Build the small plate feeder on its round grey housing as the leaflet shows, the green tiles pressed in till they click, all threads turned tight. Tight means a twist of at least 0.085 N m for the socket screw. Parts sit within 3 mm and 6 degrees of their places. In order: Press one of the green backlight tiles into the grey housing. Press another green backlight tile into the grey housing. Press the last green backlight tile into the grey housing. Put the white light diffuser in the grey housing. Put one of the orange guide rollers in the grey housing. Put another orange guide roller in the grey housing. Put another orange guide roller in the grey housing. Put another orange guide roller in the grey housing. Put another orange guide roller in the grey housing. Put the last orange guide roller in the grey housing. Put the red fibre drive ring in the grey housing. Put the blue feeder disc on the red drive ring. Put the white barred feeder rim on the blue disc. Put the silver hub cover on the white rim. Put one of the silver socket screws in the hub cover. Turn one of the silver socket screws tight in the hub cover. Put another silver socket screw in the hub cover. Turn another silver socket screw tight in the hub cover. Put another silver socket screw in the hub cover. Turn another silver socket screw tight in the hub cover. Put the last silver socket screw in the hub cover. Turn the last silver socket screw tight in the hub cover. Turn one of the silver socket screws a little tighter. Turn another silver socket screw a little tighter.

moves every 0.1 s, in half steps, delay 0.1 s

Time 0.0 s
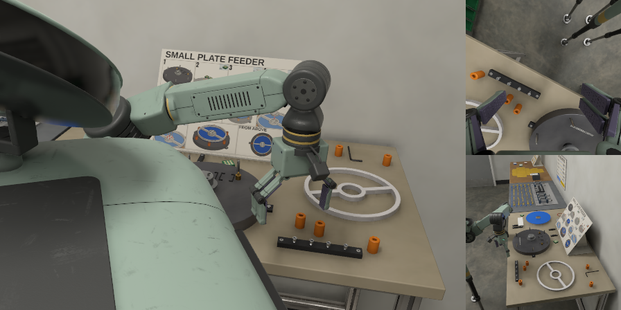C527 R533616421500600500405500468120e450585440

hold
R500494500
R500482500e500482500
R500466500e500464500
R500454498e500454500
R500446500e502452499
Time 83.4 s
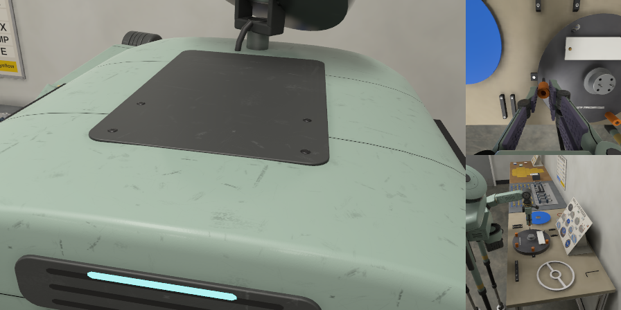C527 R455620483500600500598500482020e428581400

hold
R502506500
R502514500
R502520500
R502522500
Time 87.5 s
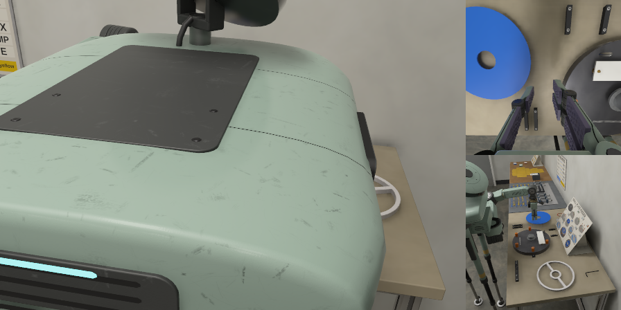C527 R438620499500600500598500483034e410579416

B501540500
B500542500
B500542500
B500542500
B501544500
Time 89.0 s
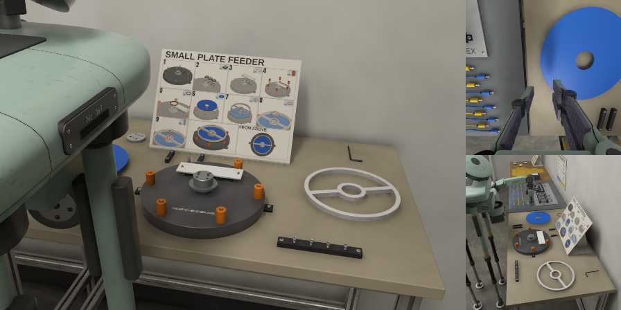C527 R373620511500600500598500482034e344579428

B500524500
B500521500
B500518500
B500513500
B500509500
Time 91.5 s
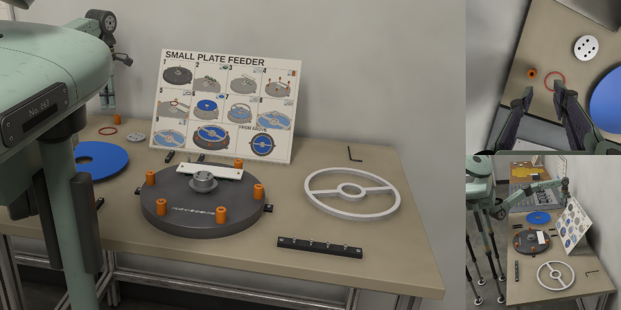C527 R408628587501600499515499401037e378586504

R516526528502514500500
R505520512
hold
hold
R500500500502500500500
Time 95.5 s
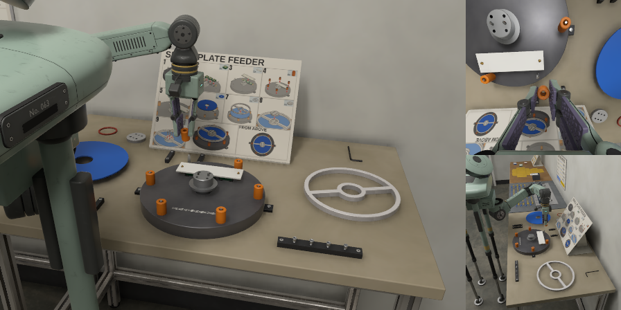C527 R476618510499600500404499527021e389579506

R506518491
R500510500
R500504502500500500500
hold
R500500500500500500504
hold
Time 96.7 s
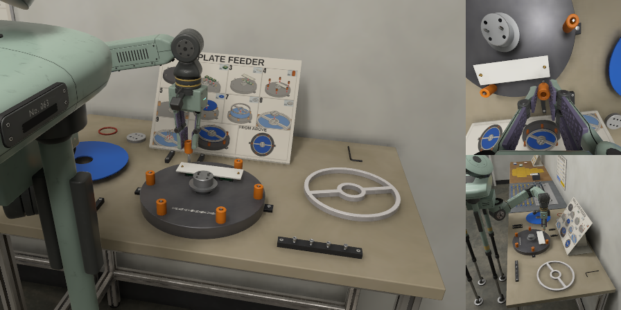C527 R477625509500600500405500530020e388584508

R500530500
R498530500
R498522500
R500512498
hold
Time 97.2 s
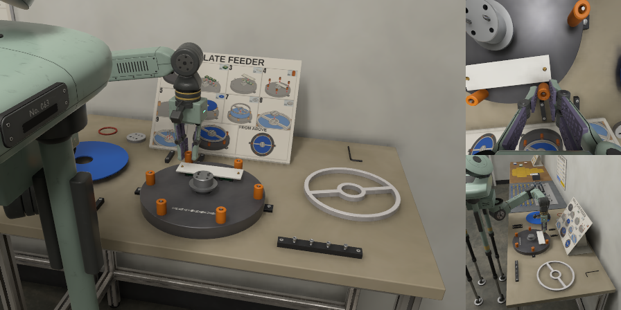C527 R477632509501600500404501530020e387587508

hold
hold
R498500500500500500514
hold
hold
hold
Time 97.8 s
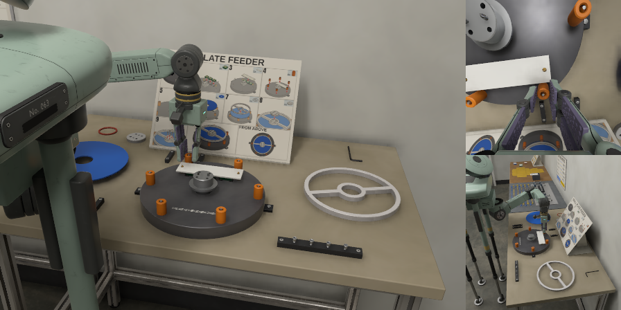C527 R477632509500600500404500529026e387587508

hold
hold
R500494498
R500484498
R497468503
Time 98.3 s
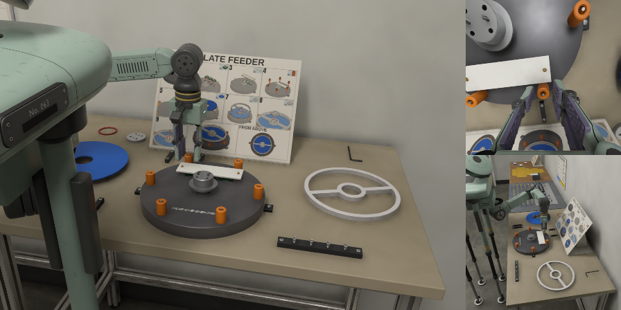C527 R477631509501600500404500529034e388586508

R492448508500498502500
R476444523500494500505
R454456545500488500500
R432474568500482500511
R418490579500478500500e435476464
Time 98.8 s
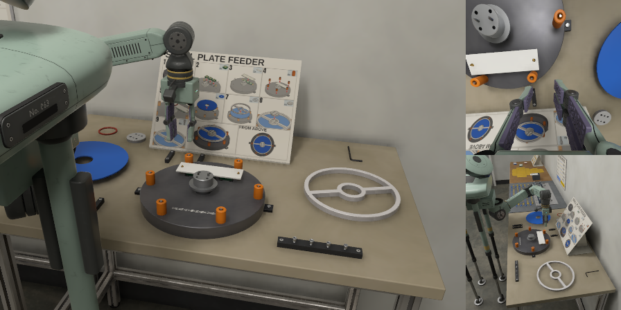C527 R469619516500600500403500523041e384582506

R412500584500476500507e435474460
R409500587500476500500e446492469
R412500586500476500508e458508480
R410502586501476502500
R409502587501476502508
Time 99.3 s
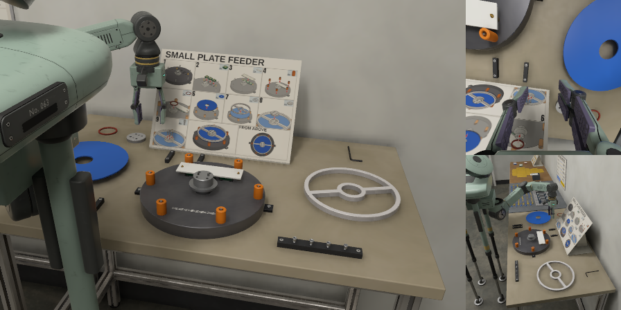C527 R442619541500600499400500499057e367581496

R412500586502476500500
R412504586502476500509
R412510586501476502500
R417522583501476502508
R419534580502476500500
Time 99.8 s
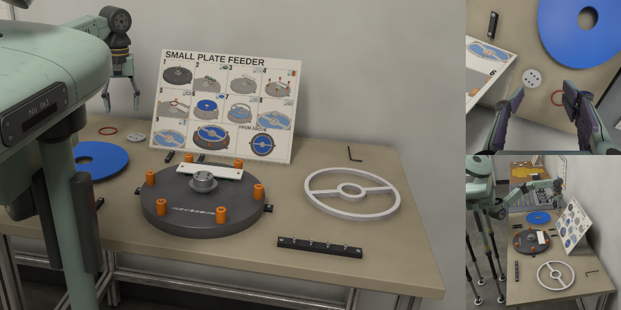C527 R418621564500600499403500476072e364583495

R432544568502480500504
R454548549501488502500
R473544528501494502500
R489530512
R500518502502498500500
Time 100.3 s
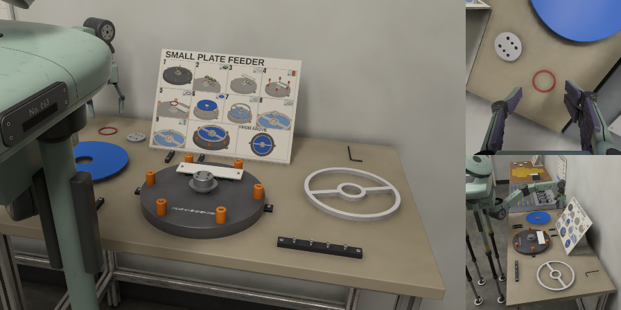C527 R405632575500600499406500466076e364589497

hold
hold
hold
R500508500
R498520500
R498534500
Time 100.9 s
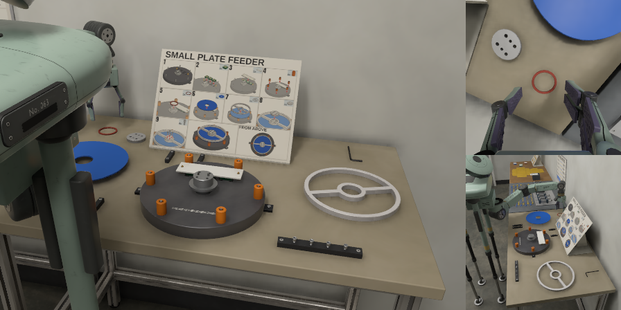C527 R406633575500600500406500465076e363590497

R498542500
R500540500
R500532500
R500522500
R500512500
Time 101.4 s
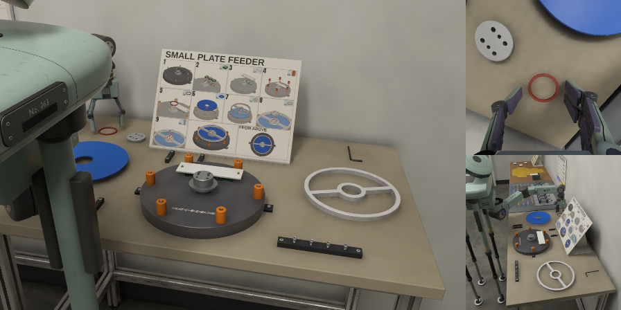C527 R405643575500600500406500465076e362594497

hold
R500502500500500500478
hold
hold
hold
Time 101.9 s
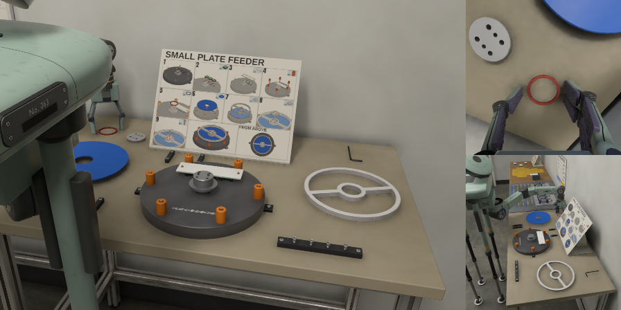C527 R405645575500600500406500465071e361595497

hold
hold
R500498500
R500492498500500500493
R504482493500500500504
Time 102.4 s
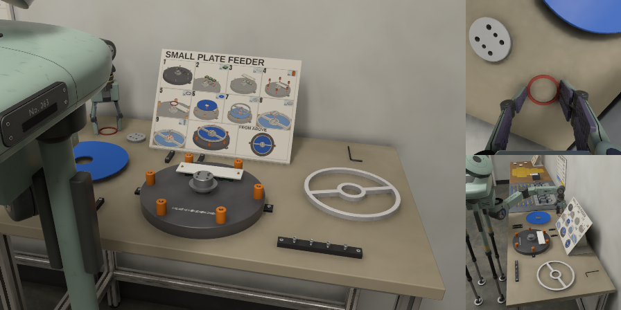C527 R405644575500600500406500465059e361595497

R517464479
R532450462
R549440442
R561434426
R566434419
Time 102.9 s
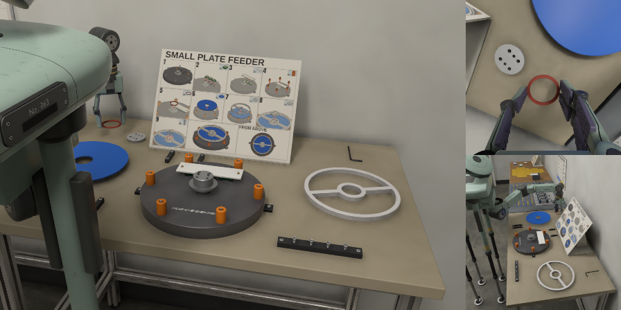C527 R414632565500600501406500465059e360587494

R566440419
R571446416
R574452413
R575460409
R575468407
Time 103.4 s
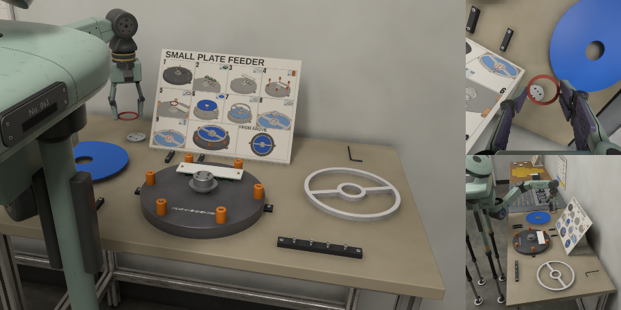C527 R431618545500600501406500465059e361580492

R578480405
R582488404
R580496404e537470509
R580500404
R583504402e552484523
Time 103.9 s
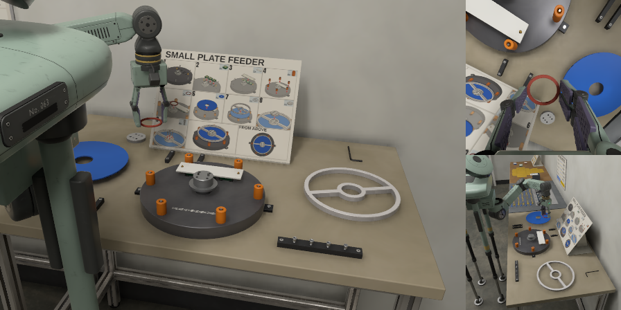C527 R452613520499600501406500465059e369572493

R582504404e564504536
R580506406e570502533
R578508405e581510538
R577508407e587506533
R577512411e592506528
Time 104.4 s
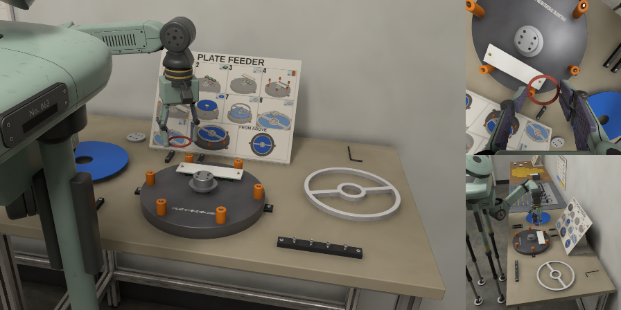C527 R474614494499600501406500465059e386570501

R558520429e578518525
R538526452e553520519
R520524476
R508518494
hold
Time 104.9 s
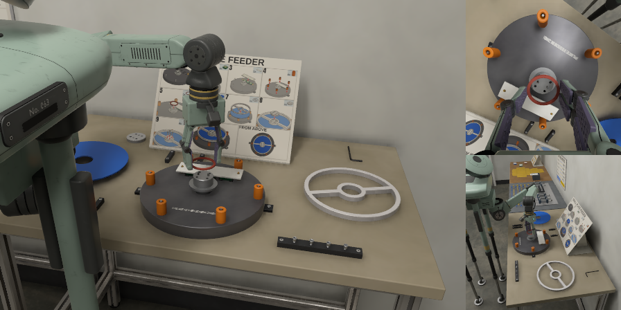C527 R488620478500600500406500465059e404573507

R500502500
hold
hold
R500510500
R500520500
R500526502
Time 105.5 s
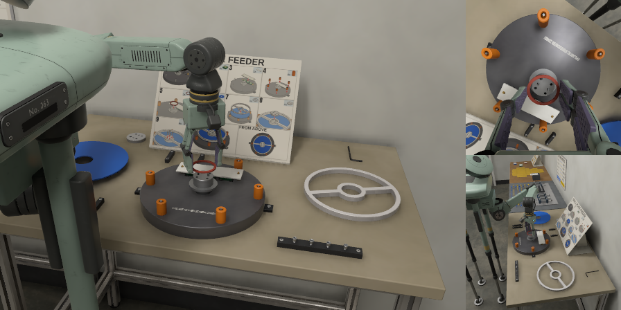C527 R488622478500600500406500465059e404574507

R500530502
R500532500
R500530500
R500522500
R500514500
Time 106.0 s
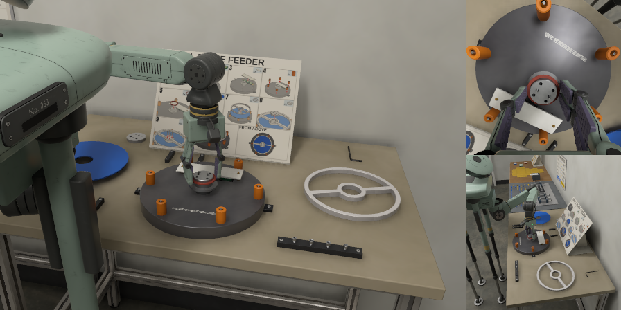C527 R488630478500600500406500465059e404577509

R500508500
hold
hold
hold
R500500500500500500511
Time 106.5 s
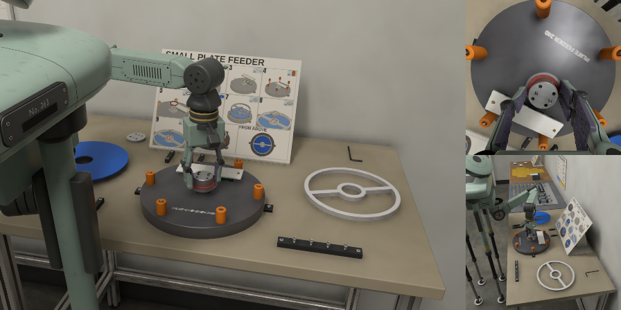C527 R488632478500600500406500465059e404577509

hold
hold
hold
R500494500
R500486500
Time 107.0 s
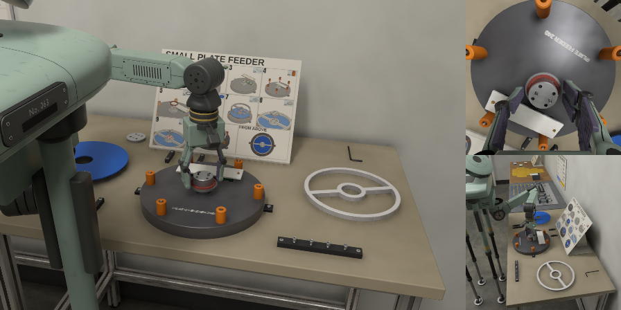C527 R488631478500600500406500465070e404577509

R500474500
R500460502
R493448511
R484444525
R472454541
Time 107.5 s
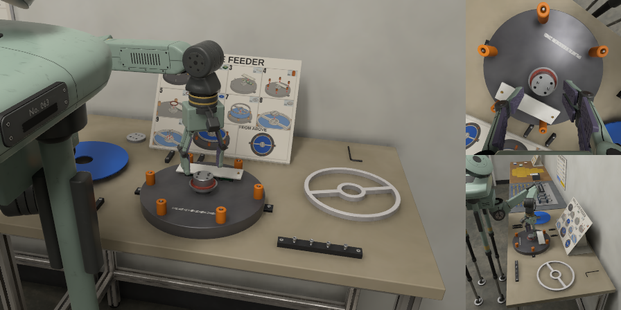C527 R487620481500600500406500465070e401574507

R462468557
R462484555
R472496541
R484500523
R493500511
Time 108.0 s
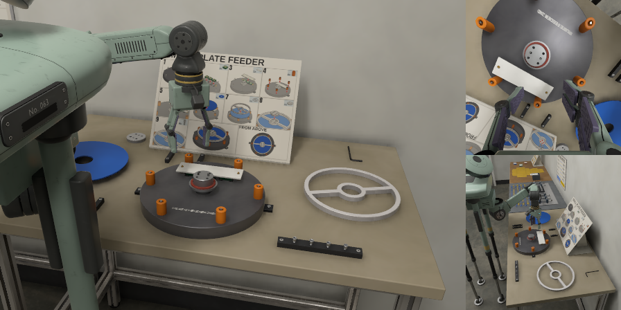C527 R478615492500600500406500465070e391576506

hold
hold
hold
B495500500
B485500500
B474500500
